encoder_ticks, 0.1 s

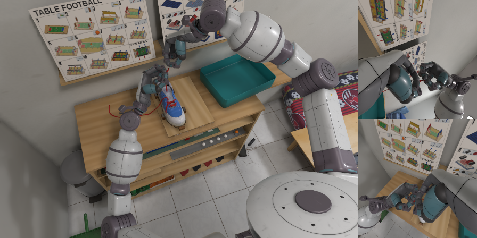R joints 136 27 -71 83 97 -81 60, 786 65 1206, -34 43 -84, 94 22 -26, 0, tips 24 49 133, 28 65 136, 9 56 78. L joints 73 32 -23 104 127 -24 38, 786 76 1182, -17 -87 47, -98 13 -11, 0, tips 24 -49 133, 28 -64 136, 9 -56 79. Torso joints 315. Base. Camera 176 271 1826, 51 -20 -84, -37 -93 0
3594,2356,1244,2994,3153,1124,2727,0,24,49,133,28,65,136,9,56,78,2881,2412,1789,3228,3495,1770,2480,0,24,-49,133,28,-64,136,9,-56,79,315,0,0,2048

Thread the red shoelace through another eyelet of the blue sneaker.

3608,2348,1234,3012,3104,1130,2659,0,25,60,127,30,55,130,9,56,79,2832,2327,1838,3233,3514,1795,2440,0,26,-60,127,31,-53,129,9,-56,79,315,0,0,2048
